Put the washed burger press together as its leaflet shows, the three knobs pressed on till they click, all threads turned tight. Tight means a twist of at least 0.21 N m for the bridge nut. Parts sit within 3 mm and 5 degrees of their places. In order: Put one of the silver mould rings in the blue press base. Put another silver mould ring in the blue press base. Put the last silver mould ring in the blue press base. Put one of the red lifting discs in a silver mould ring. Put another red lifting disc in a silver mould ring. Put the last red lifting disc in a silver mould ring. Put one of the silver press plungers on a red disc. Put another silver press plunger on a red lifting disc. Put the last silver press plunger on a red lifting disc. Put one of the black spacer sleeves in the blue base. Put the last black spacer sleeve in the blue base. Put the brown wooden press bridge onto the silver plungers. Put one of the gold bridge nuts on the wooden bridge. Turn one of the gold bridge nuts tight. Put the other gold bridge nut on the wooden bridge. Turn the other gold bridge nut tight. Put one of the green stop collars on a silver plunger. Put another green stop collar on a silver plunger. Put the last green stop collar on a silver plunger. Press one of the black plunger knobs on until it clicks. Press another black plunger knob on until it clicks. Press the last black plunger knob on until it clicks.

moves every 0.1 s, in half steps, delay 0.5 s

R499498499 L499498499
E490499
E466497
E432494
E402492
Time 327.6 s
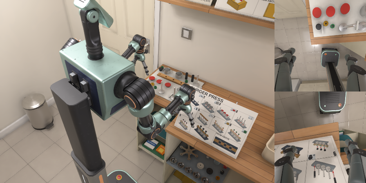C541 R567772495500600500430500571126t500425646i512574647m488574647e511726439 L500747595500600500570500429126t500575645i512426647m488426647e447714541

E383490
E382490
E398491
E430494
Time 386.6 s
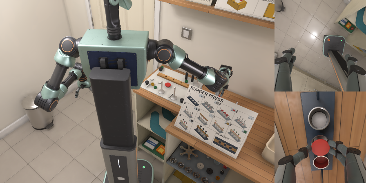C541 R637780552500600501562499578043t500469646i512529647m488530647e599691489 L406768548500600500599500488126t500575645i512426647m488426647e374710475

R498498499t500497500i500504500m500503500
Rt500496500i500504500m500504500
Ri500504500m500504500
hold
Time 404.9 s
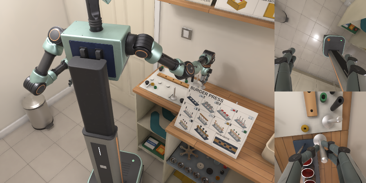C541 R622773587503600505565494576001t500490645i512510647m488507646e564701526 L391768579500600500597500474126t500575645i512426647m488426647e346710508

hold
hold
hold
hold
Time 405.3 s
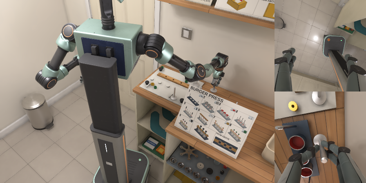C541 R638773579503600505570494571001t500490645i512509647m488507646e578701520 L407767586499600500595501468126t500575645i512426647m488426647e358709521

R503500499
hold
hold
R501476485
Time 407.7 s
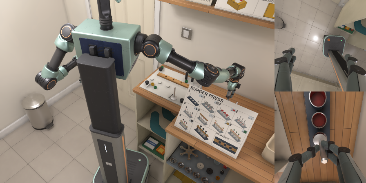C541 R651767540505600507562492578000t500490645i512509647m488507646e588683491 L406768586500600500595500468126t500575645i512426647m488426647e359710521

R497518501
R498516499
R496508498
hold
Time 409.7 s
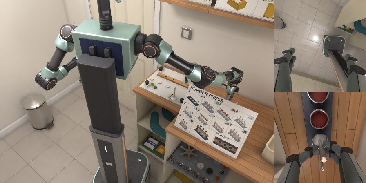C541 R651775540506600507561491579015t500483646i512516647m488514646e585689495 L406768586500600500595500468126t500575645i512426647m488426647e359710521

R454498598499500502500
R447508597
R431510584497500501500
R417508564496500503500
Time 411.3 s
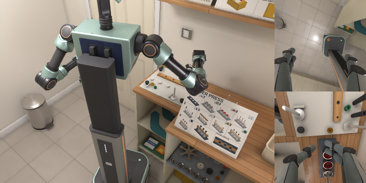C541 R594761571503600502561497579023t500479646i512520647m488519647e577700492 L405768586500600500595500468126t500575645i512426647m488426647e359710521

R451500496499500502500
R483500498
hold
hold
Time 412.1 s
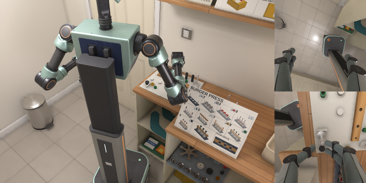C541 R561763568501600500561500579023t500479646i512520647m488519647e553718490 L405768586500600500595500468126t500575645i512426647m488426647e359710521

R504556502
R500562500t500504500i500495500m500496500
R499556497t500505500m500495500
R499542497t500505500i500494500m500495500
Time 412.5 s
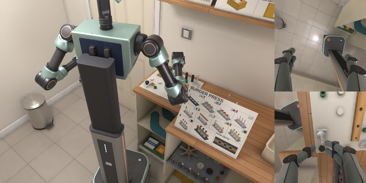C541 R562764568500600500561500579023t500479646i512520647m488519647e553718491 L405768586500600500595500468126t500575645i512426647m488426647e359710521

R500520500t500505500i500494500m500495500
R498504499t500505500i500494500m500495500
Rt500505500i500494500m500495500
Rt500505500i500494500m500495500
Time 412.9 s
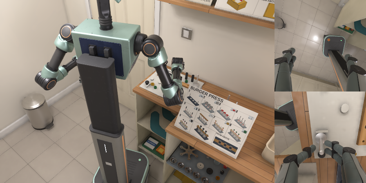C541 R562775569500600500561500579022t500480646i512519647m488519647e547721491 L405768586500600500595500468126t500575645i512426647m488426647e359710521

Rt500505500i500494500m500495500
Rt500501500i500498500m500499500
Rt500503498i500497498m500497498
R501500498t500504498m500496498
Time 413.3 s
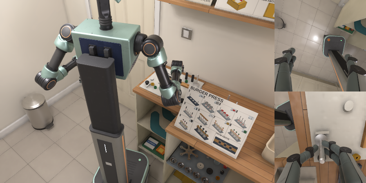C541 R562780569500600500561500579007t500487646i512511647m488512647e544723492 L405768586500600500595500468126t500575645i512426647m488426647e359710521

Rt500506498i500496498m500495498
hold
hold
Ri500497499
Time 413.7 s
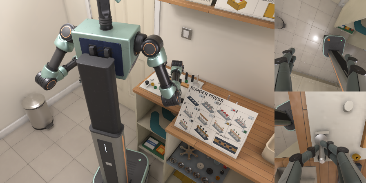C541 R562780569500600500561500579002t500490646i512507648m488510647e544723492 L405768586500600500595500468126t500575645i512426647m488426647e359710521

hold
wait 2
R503500499
hold
hold
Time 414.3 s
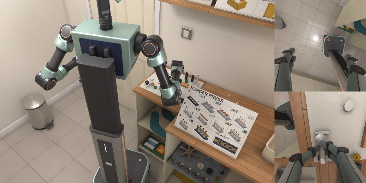C541 R562780569500600500561500579000t500491646i512505646m488510647e544723491 L405768586500600500595500468126t500575645i512426647m488426647e359710521

hold
R504472497
R513444495
R540436491
R570442486503500499500
R590462480
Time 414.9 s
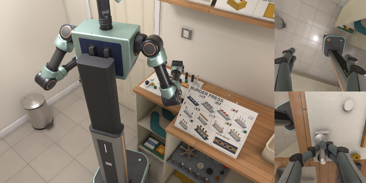C541 R562780569500600500561500579000t500491646i512505646m488510647e545722491 L405768586500600500595500468126t500575645i512426647m488426647e359710521

R599484476
R601494477503500499500
R598496477
R598496477504502497500
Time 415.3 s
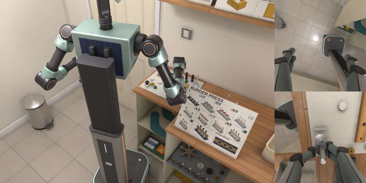C541 R566771568501600500561500579000t500491646i512505646m488510647e554718489 L405768586500600500595500468126t500575645i512426647m488426647e359710521

R601498477
R599498476
R599498476502500496500
R601496477
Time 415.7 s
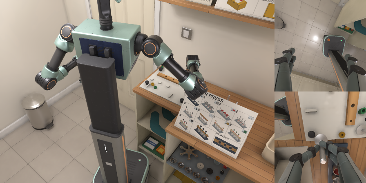C541 R585766564501600501561498579000t500491646i512505646m488510647e576697484 L406768586500600500595500468126t500575645i512426647m488426647e359710521

R600498478
R588500481501500498500
R569502483
R538500490501500498500
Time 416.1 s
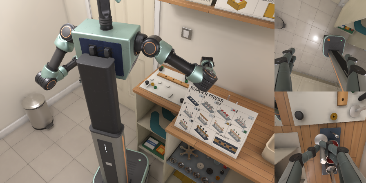C541 R610766558502600503562496578000t500491646i512505646m488510647e585684484 L405768586500600500595500468126t500575645i512426647m488426647e359710521

R511498496
hold
hold
hold
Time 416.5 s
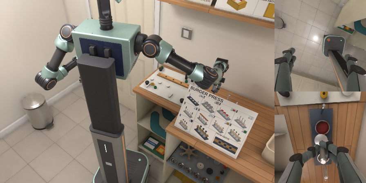C541 R632767553503600504562495578000t500491646i512505646m488510647e586685489 L406768586500600500595500468126t500575645i512426647m488426647e359710521

hold
R496496498
hold
R496496500
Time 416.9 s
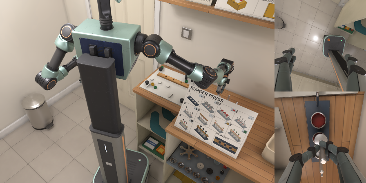C541 R637767552503600505562494578000t500491646i512505646m488510647e586686491 L406768586500600500595500468126t500575645i512426647m488426647e359710521

hold
hold
hold
R496502498496500500500
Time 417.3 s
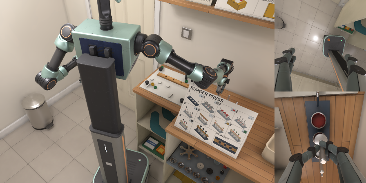C541 R637767552503600505562494578000t500491646i512505646m488510647e586686491 L405768586500600500595500468126t500575645i512426647m488426647e359710521

R496508498494498499500
R496512498496498500500
R498516499
R498520499
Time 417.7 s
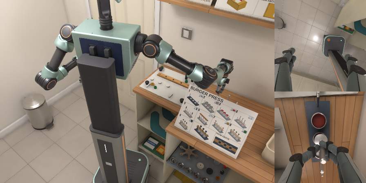C541 R637767552503600505562494578000t500491646i512505646m488510647e586686490 L406768586500600500595500468126t500575645i512426647m488426647e359710521

R496520498
R496518498
R496516498
R498508499
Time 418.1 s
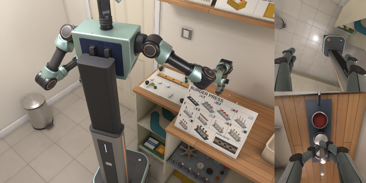C541 R636769552503600501561497579000t500491646i512505646m488510647e585689493 L406768586500600500595500468126t500575645i512426647m488426647e359710521

hold
hold
hold
Rt500503498i500499499m500496498
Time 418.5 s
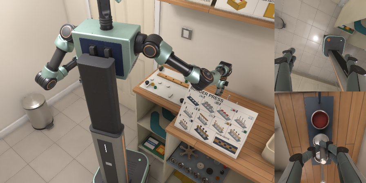C541 R636774552503600501561497579000t500491646i512505646m488510647e583693495 L406768586500600500595500468126t500575645i512426647m488426647e359710521

R498496499t500497499i500505500m500502499
Rt500491500i500512501m500507500
Rt500489500i500513501m500509500
Ri500513501m500508500
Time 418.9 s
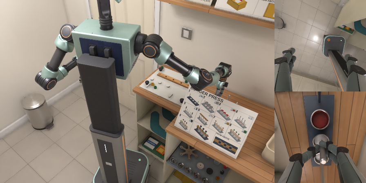C541 R637775552503600501561497579000t500491646i512505646m488510647e582694496 L406768586500600500595500468126t500575645i512426647m488426647e359710521

Ri500506500
R498492499i500502500m500502500
R498466499
R497438501
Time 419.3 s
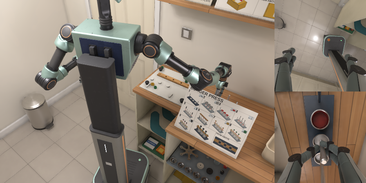C541 R637775552503600501561497579002t500490645i512507646m488511646e582694496 L405768586500600500595500468126t500575645i512426647m488426647e359710521

R491418509
R483416525
R470444556
R457482586501500503500
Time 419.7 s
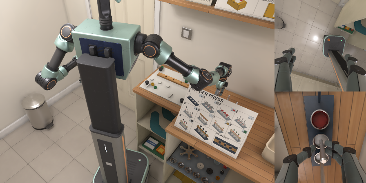C541 R637775552503600501561497579023t500480645i512520647m488519647e583694495 L405768586500600500595500468126t500575645i512426647m488426647e359710521

R452504601
R452512601499500502500
R450516600497500501500
R450514596497500501500
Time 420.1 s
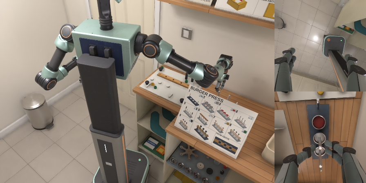C541 R635759555504600501561497579023t500480645i512519647m488519647e588683491 L406768585500600500595500468126t500575645i512426647m488426647e359710521

R450512596499500502500
R453510590
R456510583500500500500
R464510572
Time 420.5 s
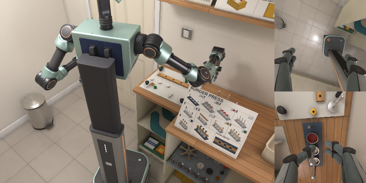C541 R627758572502600502561497579023t500480645i512519647m488519647e581698508 L405768586500600500595500468126t500575645i512426647m488426647e359710521

R480504539
R492500512
hold
hold
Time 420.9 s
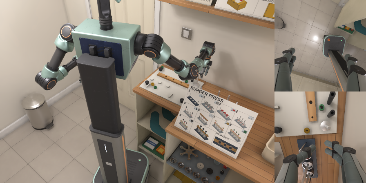C541 R616762597500600500561500579023t500480645i512519647m488519647e571705531 L405768586500600500595500468126t500575645i512426647m488426647e359710521

hold
hold
R501498498
hold
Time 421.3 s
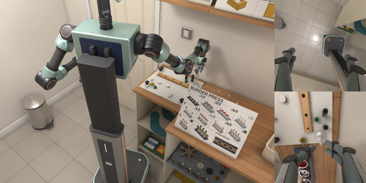C541 R611763607500600500561500579023t500480645i512519647m488519647e566705541 L405768586500600500595500468126t500575645i512426647m488426647e359710521

R500498496
hold
hold
R500516500
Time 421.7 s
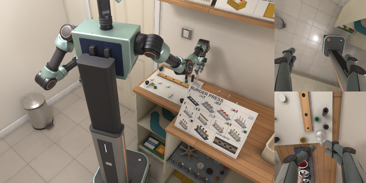C541 R611763607500600500561500579023t500480645i512519647m488519647e566705541 L405768586500600500595500468126t500575645i512426647m488426647e359710521

R500538500
R498554499
R498562499t500504500i500495500m500496500
R498554499m500495500
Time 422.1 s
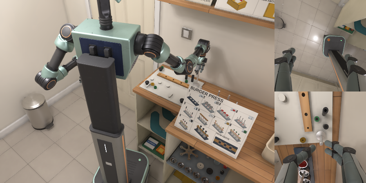C541 R611763606500600500561500579023t500480645i512519647m488519647e567705540 L405768586500600500595500468126t500575645i512426647m488426647e359710521

R499540497t500504500i500495500m500495500
R499518497t500504500i500494500m500495500
R498502499t500504500i500495500m500495500
Rt500504500i500494500m500495500
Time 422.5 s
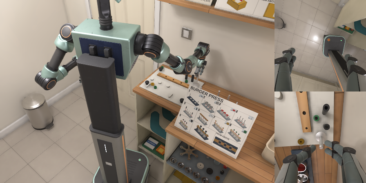C541 R612771607500600500561500579023t500480645i512519647m488519647e565705542 L405768586500600500595500468126t500575645i512426647m488426647e359710521

Rt500504500i500494500m500495500
R499498497t500504500i500494500m500495500
Rt500504500m500495500
Rt500501500i500498499m500499500
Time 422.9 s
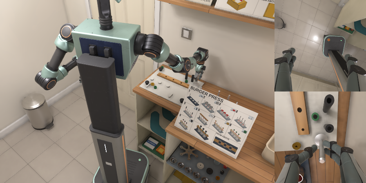C541 R612780607500600500561500579013t500484645i512514647m488514647e564704545 L405768586500600500595500468126t500575645i512426647m488426647e359710521

Rt500503498i500496498m500497498
Rt500504498
Rt500505498i500495498m500496498
Ri500495498
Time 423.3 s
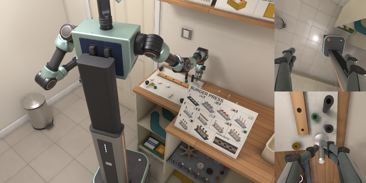C541 R612780607500600500561500579003t500488645i512508647m488509647e564705545 L405768586500600500595500468126t500575645i512426647m488426647e359710521

hold
hold
hold
hold
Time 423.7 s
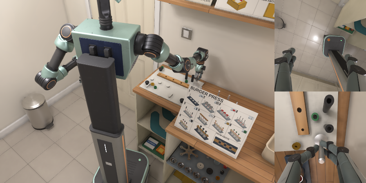C541 R612780607500600500561500579001t500489645i512507647m488507646e564705545 L405768586500600500595500468126t500575645i512426647m488426647e359710521

R498496499
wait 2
R499470497
R504444491
R522434473503500499500
R537440452
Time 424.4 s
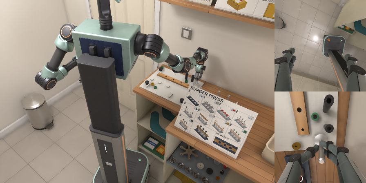C541 R612780607500600500561500579000t500489645i512506647m488507646e564705545 L405768586500600500595500468126t500575645i512426647m488426647e359710521

R551460434503500499500
R556484423503502499500
R543496414503502499500
R527498406504500497500
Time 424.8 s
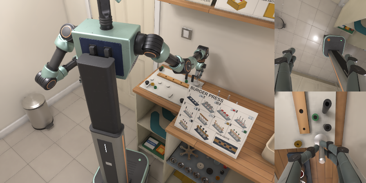C541 R612774606500600500561500579000t500490645i512506647m488507646e565705542 L405768586500600500595500468126t500575645i512426647m488426647e359710521

R509496402504500497500
R492496404
R483500413
R484502429503500499500
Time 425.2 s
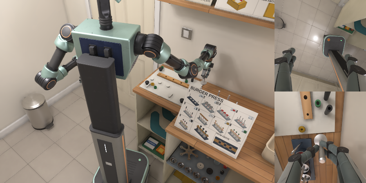C541 R623766593502600502562497579000t500490645i512506647m488507646e573704529 L405768586500600500595500468126t500575645i512426647m488426647e359710521

R490500462
hold
R497498501
hold
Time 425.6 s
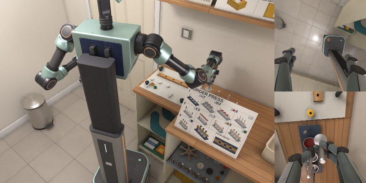C541 R626766575503600504562495578000t500490645i512506647m488507646e580700504 L406768586500600500595500468126t500575645i512426647m488426647e359710521

R498498499499500502500
R498502499
R496508498498500504500
R496514500
